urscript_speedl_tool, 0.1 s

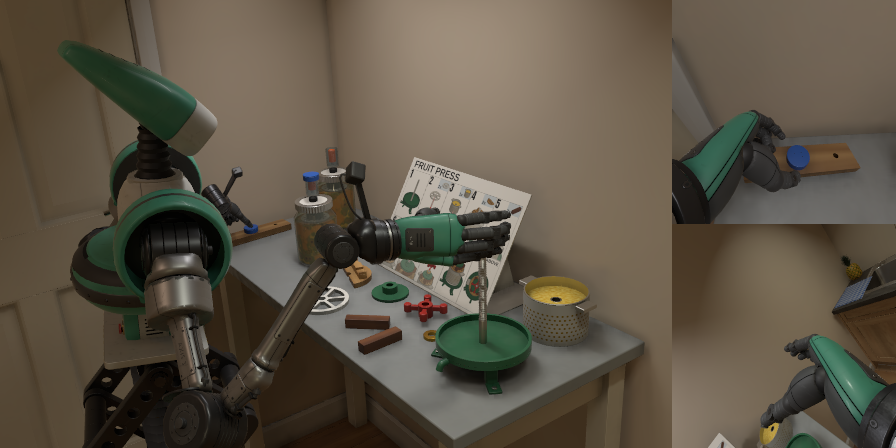R 168 408 1032, 60 15 79, 80 -7 -59, 96, tips 15 -12 123, 21 106 124, 4 106 125, -13 107 122, -28 104 102. L -343 757 2011, 49 75 45, 67 1 -74, 36, tips 15 -12 125, 15 -82 126, 6 -44 74, -10 -41 66, -21 -39 60. Base. Camera 820, -3 36 93, 100 8 0

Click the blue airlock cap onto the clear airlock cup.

speedl(in_tool([0.000, 0.000, 0.000, 0.00, 0.00, 0.00]), a=5) # right
rq_move(0) # right
set_thumb([0.000, 0.000, 0.000]) # right
set_index([0.000, 0.000, 0.000]) # right
set_middle([0.000, 0.000, 0.000]) # right
set_ring([0.000, 0.000, 0.000]) # right
set_little([0.000, 0.000, 0.000]) # right
speedl(in_tool([0.005, -0.004, 0.090, 0.00, 0.00, 0.00]), a=5) # left
rq_move(165) # left
set_thumb([0.009, -0.043, 0.000]) # left
set_index([0.000, 0.017, 0.002]) # left
set_middle([0.000, 0.000, 0.000]) # left
set_ring([0.000, 0.000, 0.000]) # left
set_little([0.000, 0.000, 0.000]) # left
set_base([0.000, 0.000, 0.00])
